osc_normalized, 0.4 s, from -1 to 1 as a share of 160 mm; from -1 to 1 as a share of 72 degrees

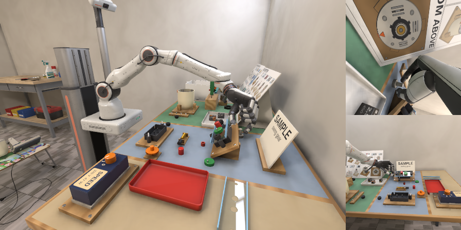R 845 -114 39, -13 -75 -64, 99 -17 0, 10, tips 21 43 177, 22 88 178, 9 62 106, -14 57 94, -30 55 85. Base. Camera 775 -805 340, -31 89 -34, 95 32 -3

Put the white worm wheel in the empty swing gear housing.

[0.000, 0.000, 0.000, 0.000, 0.000, 0.000, 1.00, 0.002, 0.030, 0.000, 0.003, -0.044, 0.001, 0.000, 0.000, 0.000, 0.000, 0.000, 0.000, 0.000, 0.000, 0.000, 0.000, 0.000, 0.000]
